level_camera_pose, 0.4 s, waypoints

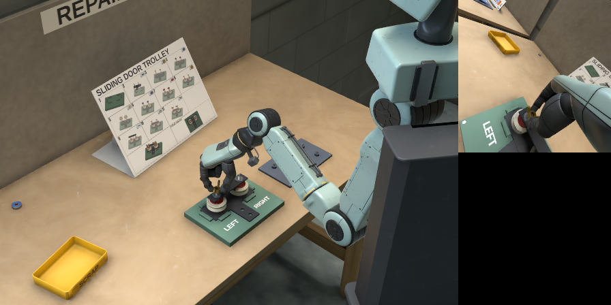R -20 1285 1479, 0 100 0, -98 0 18, 5, tips 19 39 148, 21 72 150, 8 53 81, -13 49 72. Base. Camera 1390, 1 62 79, 100 -1 0
R495821620500600500402500518005t500500500i500500500m500500500r500500500 B500500500

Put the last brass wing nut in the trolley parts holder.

R504816630500600500402500517000t501512497i502486496m500501495r500502496
